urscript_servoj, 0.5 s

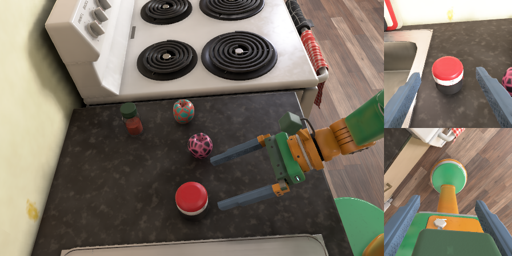R joints 155 0 -99 74 -25 101 -105, 227 28 324, 0 0 -100, 0 -100 0, 80. L joints 10 117 -81 130 -18 -69 -23, 234 539 91, 49 77 -41, 84 -54 0, 80. Torso joints 840. Camera 38 718 580, 52 -35 -78, -63 -78 -8
servoj([2.6994, 0.0023, -1.7251, 1.2892, -0.4442, 1.7600, -1.8315]) # right
rq_move(0) # right
servoj([0.1824, 2.0489, -1.4150, 2.2716, -0.3065, -1.2085, -0.4079]) # left
rq_move(0) # left
set_torso([0.840])

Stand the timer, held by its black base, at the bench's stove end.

servoj([2.6998, 0.0044, -1.7251, 1.2918, -0.4442, 1.7593, -1.8311]) # right
servoj([0.1668, 1.7639, -1.3986, 1.9196, -0.3420, -1.1351, -0.4064]) # left
